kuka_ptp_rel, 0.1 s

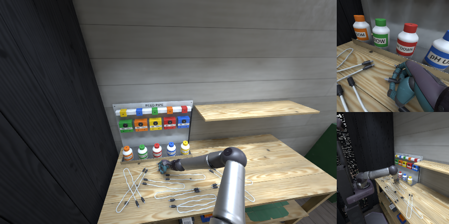R joints 35 78 47 94 10 -3 -38, 602 135 7, -9 52 -85, 99 17 0, 1, tips 18 34 106, 20 57 108, 7 43 69, -10 40 61, -21 39 55. Torso joints 744. Base. Camera 34 141 838, 87 -11 -47, -13 -99 0

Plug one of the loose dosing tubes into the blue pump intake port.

PTP_REL {A1 -0.03, A2 -1.17, A3 -0.01, A4 0.38, A5 0.38, A6 0.41, A7 0.49}
GRIP(0.0)
SET_middle({middle_x 0.0, middle_y 0.0, middle_z -1.1})
SET_ring({ring_x 0.1, ring_y -0.1, ring_z -0.9})
SET_little({little_x -0.7, little_y 0.3, little_z -1.5})
